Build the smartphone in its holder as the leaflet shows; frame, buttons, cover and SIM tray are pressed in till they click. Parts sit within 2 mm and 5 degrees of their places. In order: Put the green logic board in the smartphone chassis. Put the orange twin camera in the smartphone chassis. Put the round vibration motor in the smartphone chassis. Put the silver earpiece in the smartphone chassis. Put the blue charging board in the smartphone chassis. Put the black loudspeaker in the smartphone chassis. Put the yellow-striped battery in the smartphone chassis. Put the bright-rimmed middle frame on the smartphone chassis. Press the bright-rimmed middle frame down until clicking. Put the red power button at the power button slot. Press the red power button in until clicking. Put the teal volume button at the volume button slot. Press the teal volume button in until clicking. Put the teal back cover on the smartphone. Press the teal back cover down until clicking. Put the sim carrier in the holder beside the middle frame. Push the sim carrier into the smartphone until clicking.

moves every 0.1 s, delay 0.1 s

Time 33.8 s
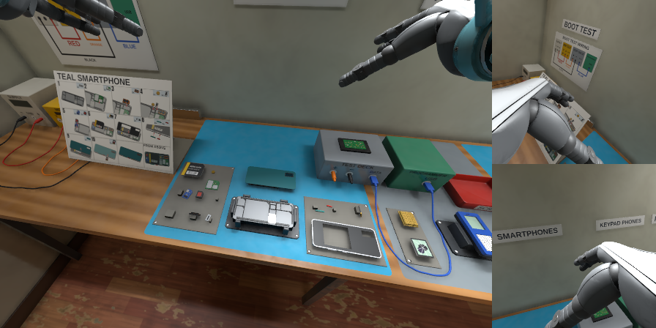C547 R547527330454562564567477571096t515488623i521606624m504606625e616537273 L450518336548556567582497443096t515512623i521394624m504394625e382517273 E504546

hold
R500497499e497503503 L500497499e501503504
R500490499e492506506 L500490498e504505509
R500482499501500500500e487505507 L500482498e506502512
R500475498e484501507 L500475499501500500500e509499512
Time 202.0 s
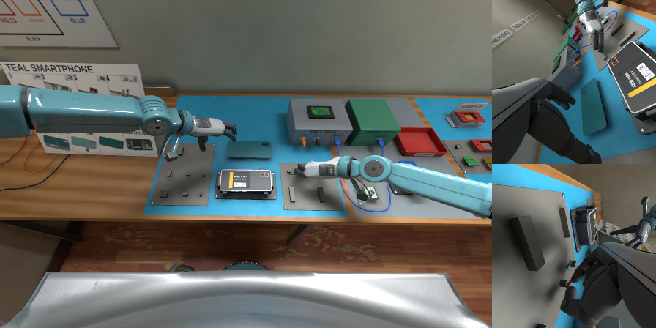C558 R551644334489579561401494490002t517533607i519557608m506544568e621571263 L478623345508597523406515468088t515505625i521402626m504402625e398545293 E500558

Rt500498500i500502500
Rt500497500i500503500
Rt500496500i499506500m500500502
Rt500498500m500500504
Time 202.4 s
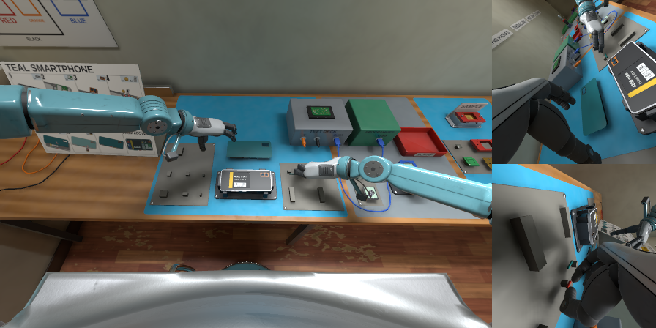C558 R551644334489579561401494490004t517532607i519559608m506544568e621571263 L478623345508597523406515468088t515505625i521402626m504402625e398545293 E500558

Rm500500505
Rm500500504
hold
hold
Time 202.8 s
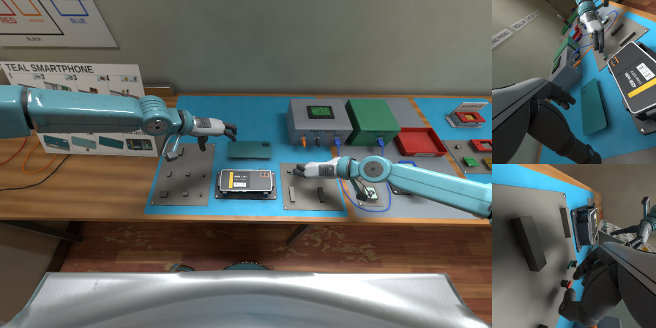C558 R551644334489579560401494490010t517529607i518564608m506544573e621571263 L478623345508597523406515468088t515505625i521402626m504402625e398545293 E500558

R500500500501500500500
R500500500502501500500
R500500499503501500500e501497501
R500500499503501500500
R500500500502502500500m500500501
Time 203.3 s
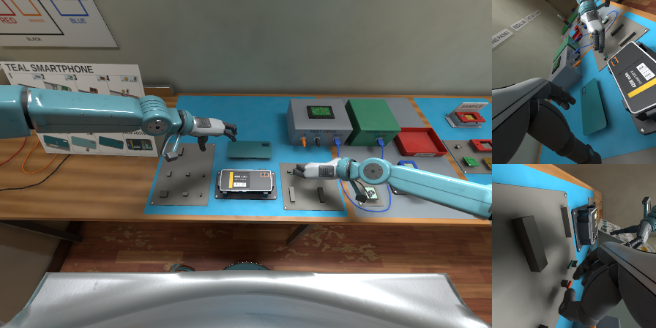C558 R551644334490577563401494491010t517529607i518564608m506544574e621570263 L478623345508597523406515468088t515505625i521402626m504402625e398545293 E500558

R499500500502502500500
R500501500503501500500
R500501499503501500500
R500500499503502500500e501501497
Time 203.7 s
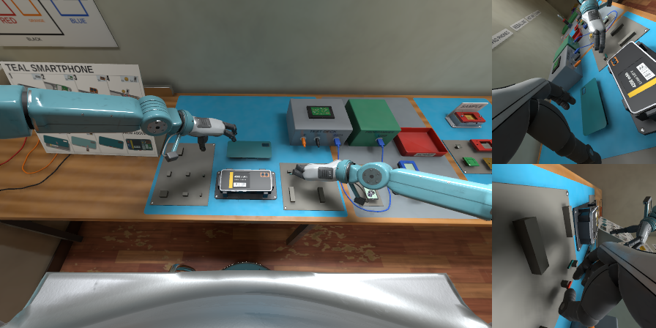C558 R551644334491575566400495493010t517529607i518564608m506544574e622569263 L478623345508597523406515468088t515505625i521402626m504402625e398545293 E500558

R500500500503502500500
R499501499502501500500
R499500499503501499500
R500500499503502499500
